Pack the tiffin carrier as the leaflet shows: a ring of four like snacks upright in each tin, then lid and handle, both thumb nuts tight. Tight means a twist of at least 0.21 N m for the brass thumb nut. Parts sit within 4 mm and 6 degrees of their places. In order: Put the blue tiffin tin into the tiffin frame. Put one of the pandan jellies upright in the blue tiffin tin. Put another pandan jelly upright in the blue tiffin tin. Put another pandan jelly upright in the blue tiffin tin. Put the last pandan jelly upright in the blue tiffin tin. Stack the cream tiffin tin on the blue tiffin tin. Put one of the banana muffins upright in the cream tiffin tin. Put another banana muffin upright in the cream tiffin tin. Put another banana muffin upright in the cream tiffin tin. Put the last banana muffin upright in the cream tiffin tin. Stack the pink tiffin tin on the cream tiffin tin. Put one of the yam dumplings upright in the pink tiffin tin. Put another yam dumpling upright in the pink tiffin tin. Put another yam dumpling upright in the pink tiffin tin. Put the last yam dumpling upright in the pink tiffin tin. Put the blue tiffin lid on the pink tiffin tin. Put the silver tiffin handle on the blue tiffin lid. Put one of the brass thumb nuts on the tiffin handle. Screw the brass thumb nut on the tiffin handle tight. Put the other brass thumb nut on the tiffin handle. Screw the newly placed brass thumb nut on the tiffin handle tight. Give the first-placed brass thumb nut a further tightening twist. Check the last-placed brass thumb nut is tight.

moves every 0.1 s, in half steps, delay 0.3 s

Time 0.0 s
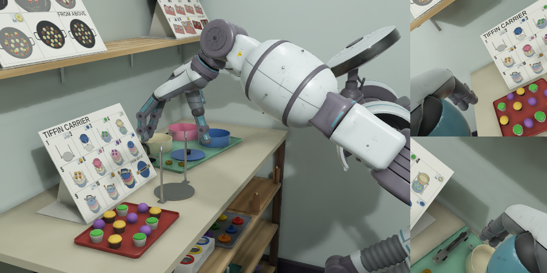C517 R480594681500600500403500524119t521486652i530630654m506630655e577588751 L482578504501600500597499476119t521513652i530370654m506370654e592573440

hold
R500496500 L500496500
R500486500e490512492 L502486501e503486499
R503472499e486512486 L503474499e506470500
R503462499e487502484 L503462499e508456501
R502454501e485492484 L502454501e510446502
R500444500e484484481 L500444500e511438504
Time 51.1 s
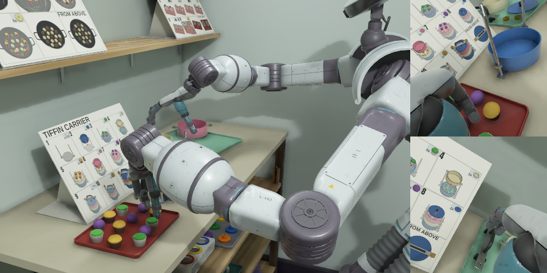C517 R468616650498600498413499549119t521463638i530652638m506652639e572580723 L462644542520598501549491414028t521476653i522408655m508446593e551610453

R463536604503518499500e514504509
R462534601502518501500
R464538602502518501500
R462538601502518501500
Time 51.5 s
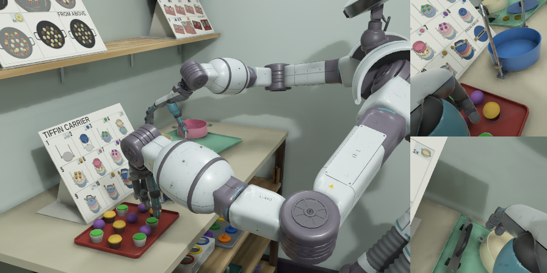C517 R461623675499600499422500562119t521463638i530652638m506652639e577581727 L462644542520598501549491414028t521476653i522408655m508446593e551610453

R462538601502520501500e494506493
R463540597502518501500e490504492
R467534588502514501500e491504490
R473530571502510501500e491506490
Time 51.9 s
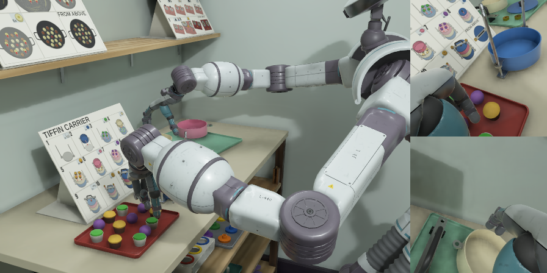C517 R453631697500600499430500572119t521463638i530652638m506652639e577582727 L462644542520598501549491414028t521476653i522408655m508446593e551610453

R483526545
R493526519
hold
R499504497
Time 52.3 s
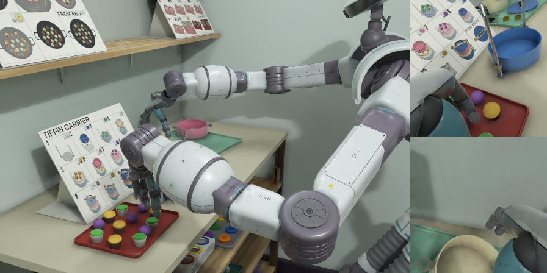C517 R446638716500600499439501579119t521463638i530652638m506652639e575583725 L462644542519598501549491414028t521476653i522408655m508446593e551610453

hold
hold
hold
hold
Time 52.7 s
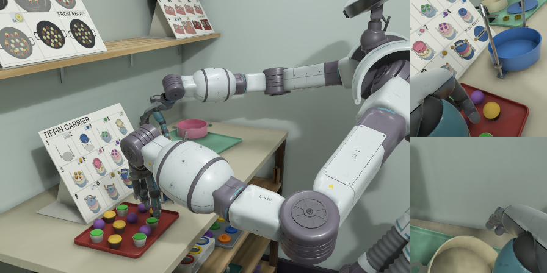C517 R445641718500600500439500579119t521463638i530652638m506652639e575584725 L462644542520598501549491414028t521476653i522408655m508446593e551610453

L499518497
L498536493502502501500
L500544494
L499534497
L500520500
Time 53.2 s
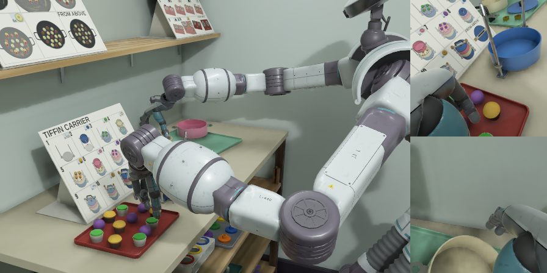C517 R445642718500600500439500579119t521463638i530652638m506652639e575584725 L462644542520598501549491414028t521476653i522408655m508446593e551610454

hold
hold
Lt500498500i500501500
Lt500495500i500504500
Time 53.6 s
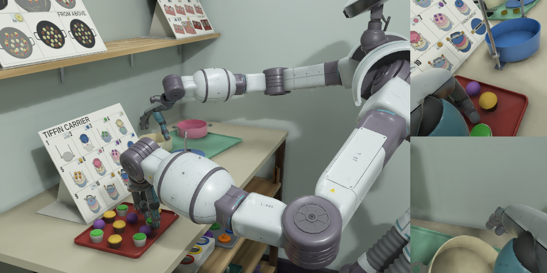C517 R445642718500600500439500579119t521463638i530652638m506652639e575585725 L462652541519598502549492413028t521476653i522408655m508446593e553613454

hold
Lt500496500i500504500
Lt500496500i500504500
Li501504500
Lt500496500i501504500
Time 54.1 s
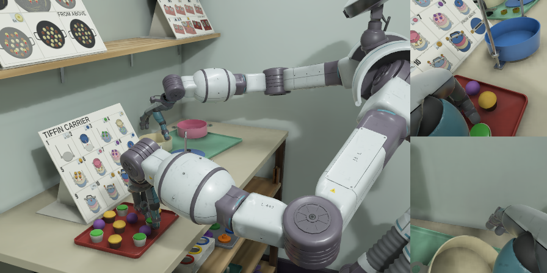C517 R445642718500600500439500579119t521463638i530652638m506652639e575584725 L462652541519598502549492413023t522472653i522411655m508446593e553613454

Lt500496500i501504500
Lt500499500i500501500
Lt500496499i500504499m500500498
Lt500493498i500508498m500501496
